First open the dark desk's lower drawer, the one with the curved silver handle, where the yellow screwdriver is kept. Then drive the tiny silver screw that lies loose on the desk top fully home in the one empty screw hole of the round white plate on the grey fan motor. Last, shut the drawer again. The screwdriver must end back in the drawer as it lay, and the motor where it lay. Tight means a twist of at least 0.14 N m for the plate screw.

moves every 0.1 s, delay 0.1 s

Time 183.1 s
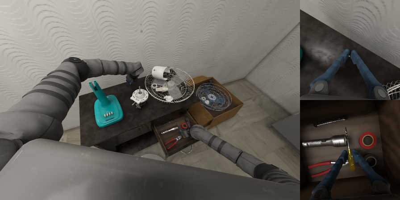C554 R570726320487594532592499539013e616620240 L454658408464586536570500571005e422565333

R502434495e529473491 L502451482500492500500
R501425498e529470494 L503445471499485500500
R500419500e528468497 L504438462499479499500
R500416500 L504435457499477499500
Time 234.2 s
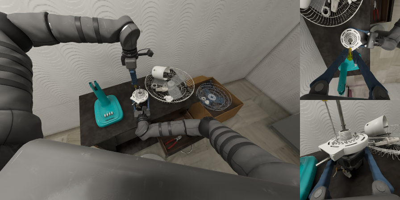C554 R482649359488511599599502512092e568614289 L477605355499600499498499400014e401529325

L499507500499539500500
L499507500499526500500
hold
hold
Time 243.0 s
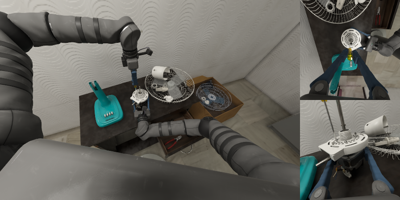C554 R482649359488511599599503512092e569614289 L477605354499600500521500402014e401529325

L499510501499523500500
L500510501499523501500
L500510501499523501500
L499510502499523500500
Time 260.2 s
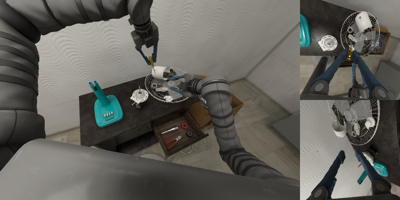C554 R533602353462559571491574433035e592626264 L504579367521594527585469542014e410526328

R511448544496494519500e506469541 L556515522500464457500e502561510
R506459536497493513500 L545513518499473463500
R503474523 L529508511499484475500
R501487512500497504500 L516505505500492486500
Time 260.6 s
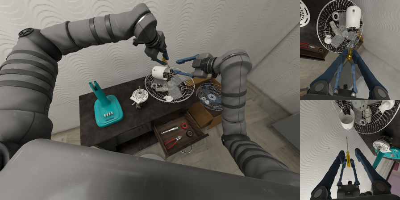C554 R537586367445551566477566429035e594617276 L522583374545578543538440570014e411543332

hold
hold
hold
L500500500
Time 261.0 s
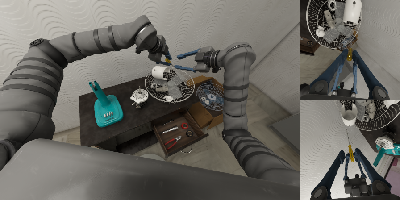C554 R538582370441549564476565428035e595614279 L526585376551573546526436573014e411549332

R497502503
R492506509
R487511514
R484513517
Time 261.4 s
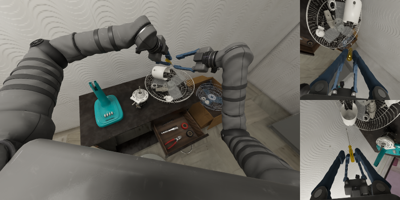C554 R536583372441549564476565428035e594615279 L526585376551573546526436573014e411549332

R483514518
R482513518e478505506
R486511515501500499465
R490507509
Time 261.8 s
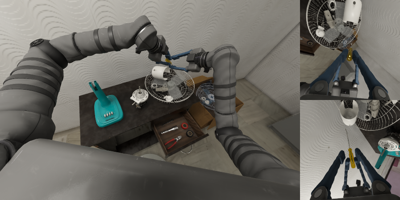C554 R531587378441549564476565428035e588616281 L526585376551573546526436573014e411549332

hold
hold
R500501500
hold
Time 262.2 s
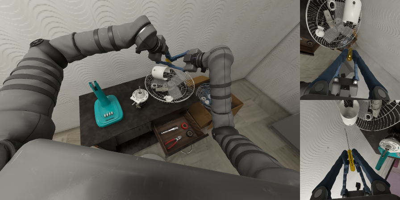C554 R529589379441549564477566428014e585617282 L526584376551572546525436572014e411549332

hold
hold
L500500500499500500521
hold
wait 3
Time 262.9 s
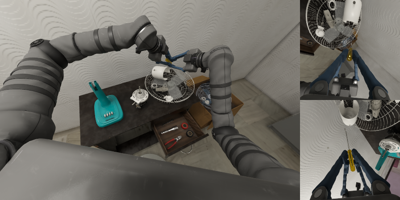C554 R529589379441549564477566428013e585616282 L526585376551572546525436573014e411549332

hold
hold
hold
L496495497
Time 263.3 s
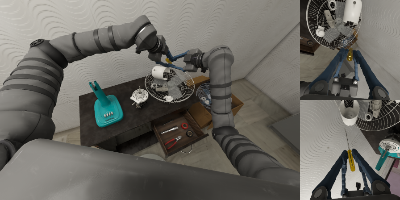C554 R529589379441549564477566429013e585617282 L526585376551573546525436573035e411549332

L490487491
L481478485502502497500
L473472481504506492500
R502503496500498498500 L464477481507513487540
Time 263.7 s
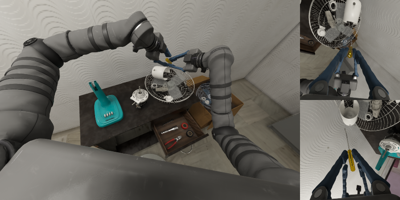C554 R529589379441549564477566429013e585617282 L523580373553571546525435572035e408548331

R507510489502493493500 L456490483511520483540
R514519478505485486500 L449504485515525488540
R522529467507477479500e534500481 L442517484519527499540
R528536458509471474500e540498476 L441523482523527510540
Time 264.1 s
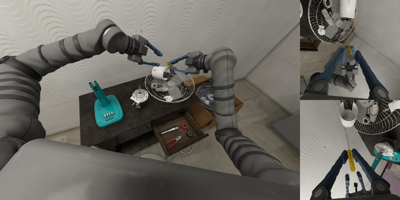C554 R532593375440553560490570429013e588617280 L509577367571558540529424558040e387556320

R531540453510468471500e541497474 L443528481526526516540
R532542451510467470500e541496473 L448531480529525516530
R533542451510467470500e538494472 L452532481532524514500
R533543451510467469500e536494472 L456533481535523511500
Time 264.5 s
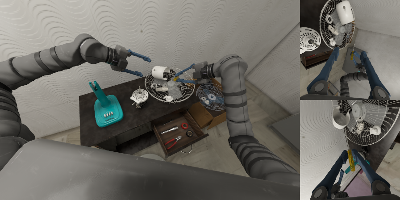C554 R541605360441566547535573442013e600617272 L491586361574557537553418522075e370558303

R534542451510466469500e533495471 L459534481536522509500
R534542451510466469500e529496469 L462537480538520507500
R534542452510466469500e526497468 L465539479539517505500
R530537458508471473500e520499471 L472536481535512503500
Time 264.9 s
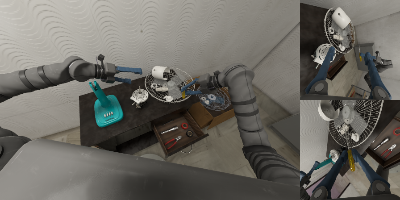C554 R552618345451579536574560470013e611616261 L478597355578549540560424475105e358558286

R522527470505479480500 L480527486526507502500
R514517481503486487500 L489518491516504502500
R509511488502491491500 L494512494511502502500
R507508490502493494500 L496510495508502502500
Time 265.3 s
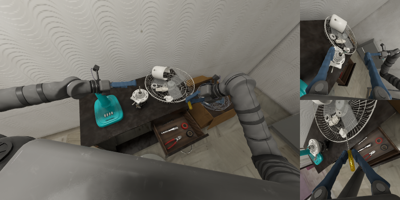C554 R559627335461587531590543493013e616616253 L471606351580538546559436450105e353558275

R507508491502494494500 L496510495508501501500
R507508491502494494500 L497510495507501501500
R506508491502494494500 L496510495507501501500e498509492
R506508491502494494500 L497509494508501501500e498512490
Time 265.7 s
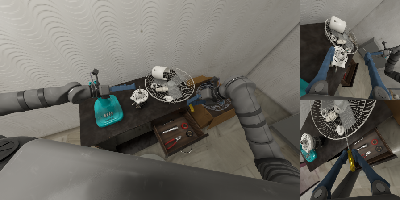C554 R561630332465589530593536500013e617616251 L470609350581535547559442444105e353558273

R506507491502494495500 L497510494508501501500e498515489
R506507492502494495500 L496510494508501502500
R506507492502493494500 L497512494508500502500e499520486
R506507493502493493500 L497514494509499503500e500525482
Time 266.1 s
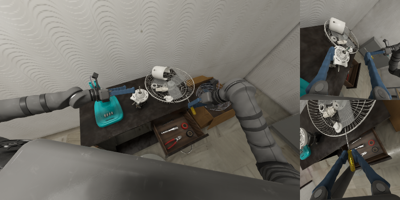C554 R563632329468590530595531507013e618616248 L469612348581532549558448438105e352562270

R505507493502493493500 L497515493509498503500e501530479
R505507493502493493500 L496515494509498503500e502532476
R505507493502492493500 L495515494510498503500e503531475
R505507494502492493500 L496516493510498503500e504531474
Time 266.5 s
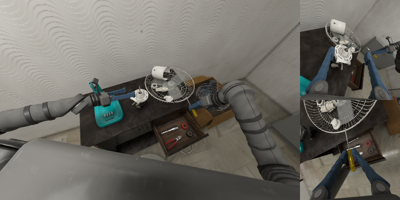C554 R564634327473592530596523516013e618617246 L468617345580530553560456434105e352571265

R505506494502492493500 L496517493510498504500
R505506494503492493500 L497516493509498504500
R507510492503492492500 L497520491510497506500
R510518487504489489500e494510480 L499529487513493511500
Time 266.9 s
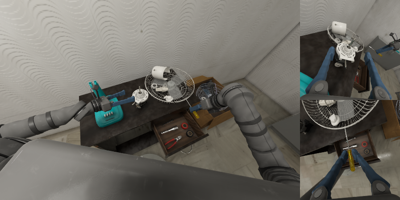C554 R566636325477593530596515525013e618617244 L467622343577527557563466431105e354580257

R513526483504487487500 L500539482516489516500
R514541480504488489500 L500543480516487518500
R514557480e476525447 L500541480515487518500
R511572484e468527444 L500531485511490514500
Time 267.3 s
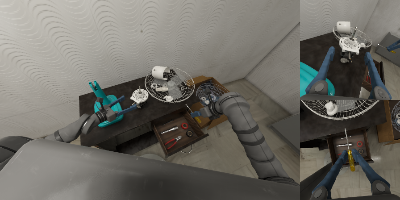C554 R570646320484594531593503538013e616621236 L467633338566527570574488434105e364601237

R507580490501499498500e464525450
R504584495e465521461
R502586499e468517471 L500503499
R500586501e478511481
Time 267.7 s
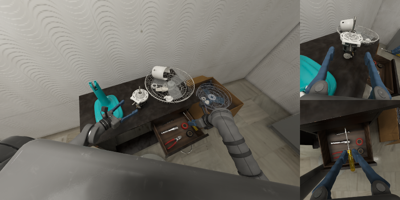C554 R572671317485594531592501540013e606629220 L467640335559528576579500439105e378614219

R498586502e498500494
R497586502e516491507
R499585503e525487520
R500577503e524487526
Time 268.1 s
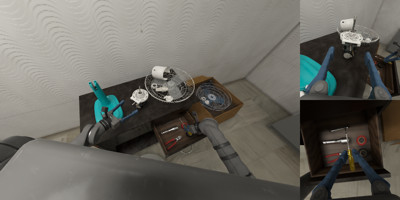C554 R571698318486594531592500540013e603630217 L467640335558528576579500439105e379614219

R501564503e519489528
R502544502e513492522
R502524501e508495514
hold
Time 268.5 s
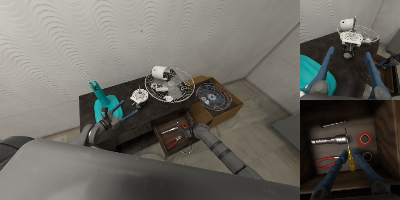C554 R571718318486594532592500540013e609627225 L467640335558528576579500439105e379614219

hold
hold
hold
R499506502e501499507 L505502507e509509504
R498512504e501499513 L511505515e517519509
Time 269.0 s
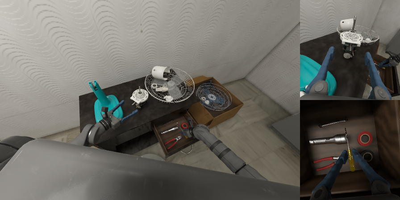C554 R571719318486594532592500539013e610626226 L467640335559528576579500439105e379614219

R497522507499501499500e497501519 L520509526e529530518
R496528509e494502524 L527512534500501501500e537536525
R496529509e491503523 L531513539e545539530
R496525508500501500500e493502521 L532514541e548537531
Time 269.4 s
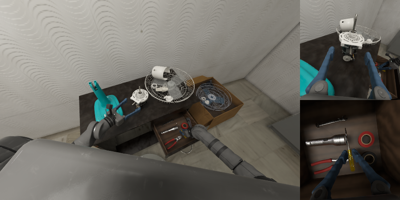C554 R571725320487594532592500539013e609626231 L472642342558528576579501439105e386622223

R498518506e496500517 L529512536e546531527
R498512505e498499513 L524510530e541524521
R499508503e499499509 L518508522e532517515
R499506502500500500518 L513506516500500500460e524512511
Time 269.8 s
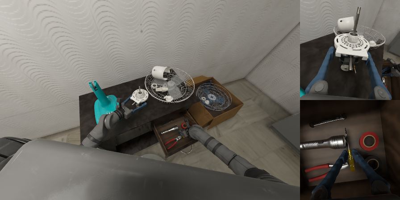C554 R570732322487594532593500538013e608627237 L481646354559528576579501438105e401632232

L508503510500500500460e515507506
L504502505500500500460e508504503
hold
hold
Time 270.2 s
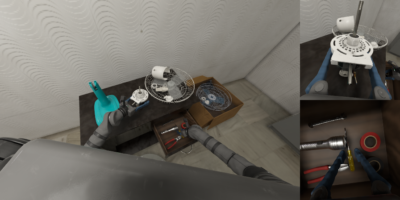C554 R569733323487594532593500538032e607627239 L485648358559528576579501438105e407636235

L500500500500500500460
L500500500500500500490
L500500500500500500490
L500500500500500500490
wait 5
R501492498 L500493500
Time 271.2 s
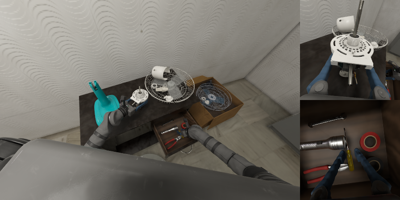C554 R569734323487594532592500538032e607627239 L485648358559528576579501438075e407636235

R503482494 L500484500
R505466490 L501473500498500498500
R506455485500499500500 L503462500495501495500
R508447481501497499500 L508462497486502487500
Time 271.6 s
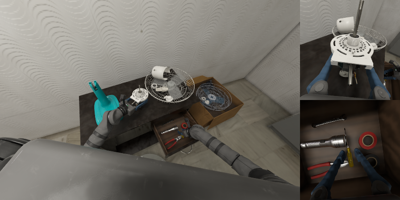C554 R570727321487594532593500538032e611625236 L485644358559529575579499438075e408636235

R509442479503495498500e536472475 L512471495477503480500
R511436475505491496500e539466471 L515481493469502476500
R512431472508487493500 L516489492464501475500
R513428467510484491500 L515495491462499477500
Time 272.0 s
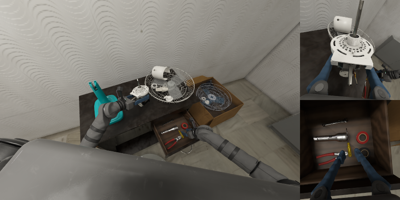C554 R573708314488593535590495543032e622616228 L489636356568535565574467441075e409636241

R513430463512481490500 L513499490460498480500
R511444457515477488500 L510501489459496484500
R508461452518473485500 L507502489457494487500
R504481446520469483500 L504503489457490491500
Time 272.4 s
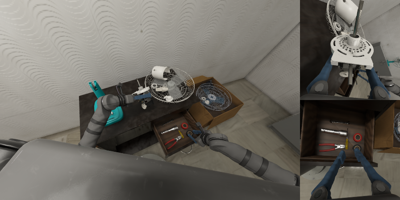C554 R578688302491589545577477559032e635600218 L493637353575545548563430467075e412638249

R501496444522467482500 L500504489457487494500
R499509446522466482500 L498504490459484497500e491492534
R497518450522466483503 L495504490460483500500e478485538
R497528458521467483500 L492504492462481502500e468479541
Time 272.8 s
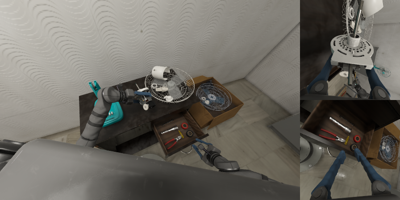C554 R579686286490578562546449572032e640588205 L493639350573560534559420513075e413637259

R498538465520468483500 L490503492464480504500e466475542
R498549473520469483500e481527484 L488503493467477506500e467472541
R499559480520469483500e480537502 L486502494469475507500e469470540
R498561487519470484500e480541514 L484502495470472508500e471468540
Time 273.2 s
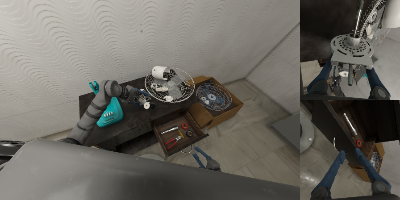C554 R579699275480565573509427568035e636591197 L491641347563574523554437556075e404630272

R498555492516474486500e480539519 L482501495471470509500e473465541
R497541495511480490500 L480501496472467510500e475462541
R498524497506488494500 L479500496473465511500e478460541
R499511499 L478499497475463512500e482460539
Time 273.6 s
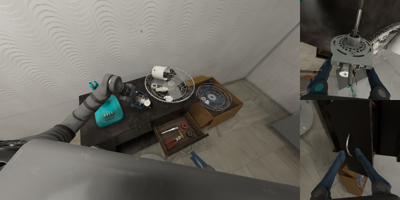C554 R578715272469556577481417553035e630603201 L486643346548586516534465587075e396620285

L478497497478462512500e485460537
L477497497480461512500e487460535
L477497497482460512500e490460532
L478502498484463512500e492465527
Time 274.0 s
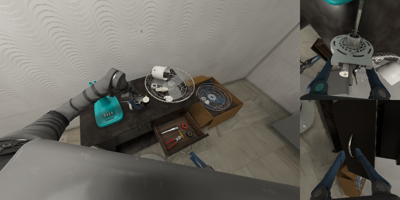C554 R578717272467555577479417551035e629605203 L479644345531595510496491599075e391608296

L483510498488470510500e495475519
L489519498492480507500e498487509
L494526499496489503500e499500500
L497527499e500506495
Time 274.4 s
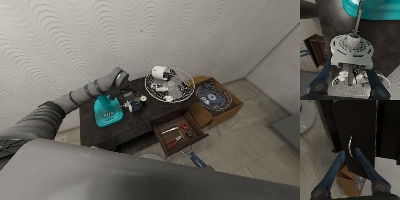C554 R578717272467556576479417551035e629605203 L474648344518598505465502594075e389600303

L498523500e501508494
L499516500e501506496
L500508500e501504498
L500503500e501502500
